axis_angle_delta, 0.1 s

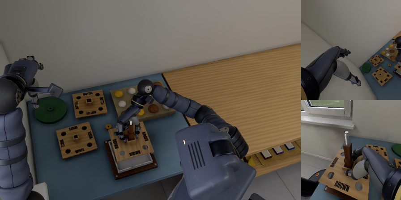R 430 -119 149, -50 31 -81, 52 85 1, 33, tips 16 22 124, 23 70 125, 7 70 125, -10 43 55, -22 42 50. L 550 140 594, 24 -24 -94, -67 67 -34, 96, tips 15 12 123, 21 -106 124, 4 -106 125, -13 -107 122, -28 -104 102. Base. Camera -2 390 1199, 36 -53 -77, -78 -63 7

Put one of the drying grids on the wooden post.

right position: 0.0 0.0 0.1; gripper: 1.8; thumb: 0.2 2.9 -0.9; index: -0.2 -1.8 -0.5; middle: -0.1 -1.2 -0.4; ring: 0.0 0.0 0.0; little: 0.1 -0.1 0.0
left position: 0.0 0.0 0.0
